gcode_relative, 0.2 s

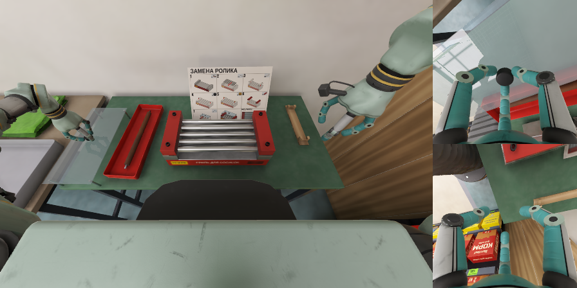R 357 -336 328, -1 1 -100, 71 -70 -1, 60, tips 0 -38 147, 33 19 147, -33 19 147. L 495 613 98, 0 0 -100, 100 -1 0, 31, tips 0 22 147, 21 -12 146, -21 -12 147. Base. Head 0 57. Camera 95 1 659, 54 0 -84, 0 -100 0

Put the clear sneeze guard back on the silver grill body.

T1 G91 G1 X0.0 Y0.0 Z0.0 A0.0 B0.0 C0.0 S60.2
T2 G91 G1 X0.0 Y0.0 Z0.0 A0.0 B0.0 C0.0 S25.6
T2 M100 (thumb) 0.0 2.8 0.3
T2 M100 (index) -1.1 0.6 0.0
T2 M100 (middle) 1.1 0.4 0.0
